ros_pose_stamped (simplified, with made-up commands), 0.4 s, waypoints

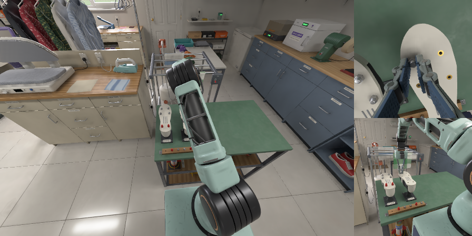R 668 24 174, 1 0 -100, -6 -100 0, 13. Base. Camera -1 128 782, 67 -6 -74, -9 -100 0
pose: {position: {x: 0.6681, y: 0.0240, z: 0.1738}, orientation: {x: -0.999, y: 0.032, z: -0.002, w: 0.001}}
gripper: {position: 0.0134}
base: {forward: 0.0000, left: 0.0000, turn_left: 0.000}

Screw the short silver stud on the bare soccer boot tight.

pose: {position: {x: 0.6671, y: 0.0240, z: 0.1738}, orientation: {x: -1.000, y: 0.027, z: 0.002, w: 0.001}}
gripper: {position: 0.0286}
base: {forward: -0.0001, left: -0.0002, turn_left: 0.000}
